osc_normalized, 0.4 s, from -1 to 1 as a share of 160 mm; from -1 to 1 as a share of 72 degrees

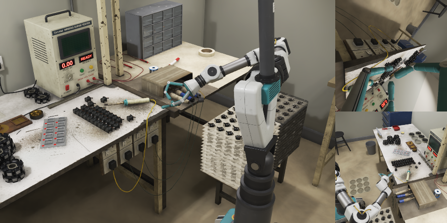R 555 -122 837, 53 69 -49, 10 52 85, 8, tips 0 0 200, 14 8 146, -14 8 146. Base. Camera -368 1255 1785, 47 -72 -51, -84 -55 0

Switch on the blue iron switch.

[0.094, 0.221, 0.033, 0.155, -0.073, -0.150, 0.90, 0.000, 0.000, 0.000, 0.000, 0.000, 0.000, 0.000, 0.000, 0.000, 0.000, 0.000, 0.000]
